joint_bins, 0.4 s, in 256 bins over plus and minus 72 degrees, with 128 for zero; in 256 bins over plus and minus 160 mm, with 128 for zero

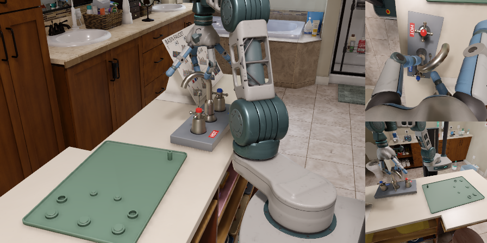R joints 41 12 17 76 0 87 -12, 424 -427 217, 0 0 -100, 75 -66 0, 40, tips 0 -29 157, 124 0 138, 0 30 158, -124 0 138. Torso joints 585. Base. Camera 83 696 589, 31 -85 -43, -94 -34 -1

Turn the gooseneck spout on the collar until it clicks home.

127 128 130 125 130 129 131 40 128 135 126 126 128 129 128 117 124 130 128 128 128 128 128 128
